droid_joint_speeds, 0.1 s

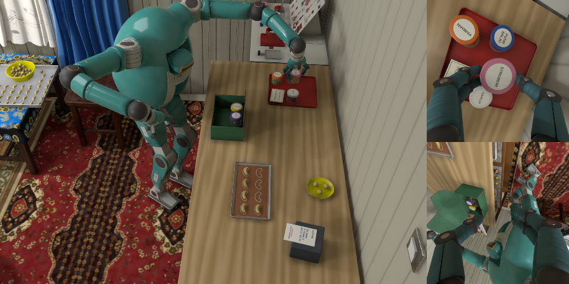R joints 108 114 -104 106 142 -78 145, 335 -381 253, -3 61 -79, -79 -50 -36, 52, tips 0 -35 146, 12 34 147, -12 34 147. L joints 86 56 -76 65 -102 95 73, 567 385 116, -8 32 -94, 70 69 18, 52, tips 0 35 145, 12 -35 147, -12 -34 147. Torso joints 474. Base. Camera 1277 -1428 1573, -39 58 -71, 83 55 0

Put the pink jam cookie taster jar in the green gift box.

[0.00, 0.01, 0.00, 0.00, 0.00, 0.00, 0.00, 0.59, 0.000, 0.000, 0.000, 0.000, 0.000, 0.000, 0.000, 0.000, 0.000, 0.02, 0.47, 0.10, 1.22, 0.17, 0.29, 0.46, 0.71, 0.000, 0.000, 0.000, 0.000, 0.000, 0.000, 0.000, 0.000, 0.000, 0.000, 0.000, 0.000, 0.00]
